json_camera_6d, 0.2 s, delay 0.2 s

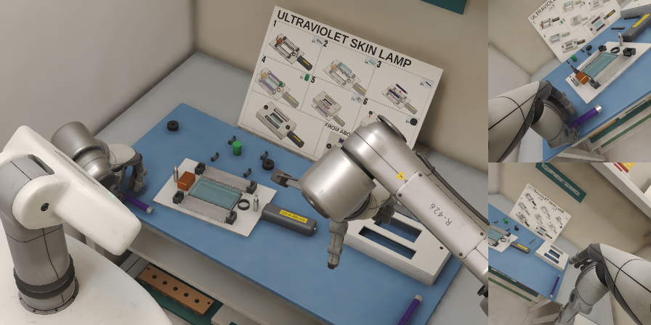R 164 110 1251, -2 72 70, 60 -55 58, 104, tips 9 -10 133, 25 112 135, 7 113 135, -11 113 131. L -252 62 1752, -3 72 69, -57 56 -60, 27, tips 15 -29 134, 26 -72 135, 7 -72 135, -11 -44 71. Base. Camera 1315, 2 -72 -70
{"right": {"position": [0.164, 0.110, 1.251], "rotation": [-0.801, -0.429, 0.419, 0.599, -0.548, 0.584], "gripper": 0.104, "thumb": [0.009, -0.010, 0.133], "index": [0.025, 0.112, 0.135], "middle": [0.007, 0.113, 0.135], "ring": [-0.011, 0.113, 0.131]}, "left": {"position": [-0.252, 0.062, 1.752], "rotation": [0.824, 0.408, -0.393, -0.566, 0.561, -0.604], "gripper": 0.027, "thumb": [0.015, -0.029, 0.134], "index": [0.026, -0.072, 0.135], "middle": [0.007, -0.072, 0.135], "ring": [-0.011, -0.044, 0.071]}, "base": [0.000, 0.000, 0.000]}

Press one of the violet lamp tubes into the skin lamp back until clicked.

{"right": {"position": [0.164, 0.109, 1.251], "rotation": [-0.800, -0.429, 0.418, 0.599, -0.548, 0.584], "gripper": 0.104, "thumb": [0.009, -0.010, 0.133], "index": [0.025, 0.112, 0.135], "middle": [0.007, 0.113, 0.135], "ring": [-0.011, 0.113, 0.131]}, "left": {"position": [-0.252, 0.071, 1.761], "rotation": [0.825, 0.408, -0.392, -0.565, 0.563, -0.603], "gripper": 0.017, "thumb": [0.016, -0.033, 0.134], "index": [0.026, -0.066, 0.135], "middle": [0.007, -0.066, 0.135], "ring": [-0.011, -0.044, 0.071]}, "base": [0.000, 0.000, 0.000]}
